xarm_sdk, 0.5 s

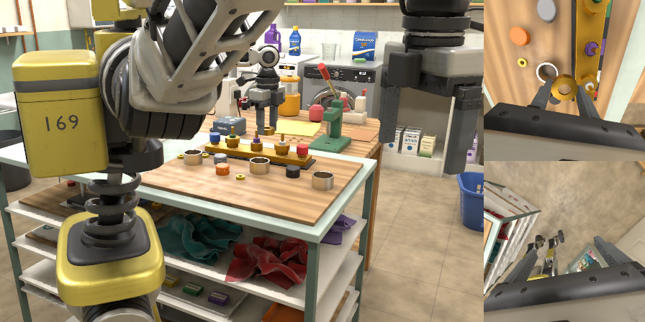R 342 -317 314, 0 0 -100, 0 -100 0, 110. L 447 423 130, 0 -1 -100, 87 49 0, 46. Base. Camera -26 -730 482, 31 89 -34, 95 -33 0
right.set_servo_cartesian([341.6, -316.6, 314.3, -180.0, 0.0, 0.0])
right.set_gripper_position(850)
left.set_servo_cartesian([447.1, 423.1, 130.1, -179.8, 0.5, 119.6])
left.set_gripper_position(354)
base.move(0.0, 0.0, 0.0)

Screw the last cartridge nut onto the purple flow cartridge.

right.set_servo_cartesian([341.5, -316.6, 314.2, -180.0, 0.0, 0.0])
left.set_servo_cartesian([450.8, 505.0, 129.6, -179.9, 0.1, 146.5])
left.set_gripper_position(276)
base.move(-0.2, 0.1, 0.0)
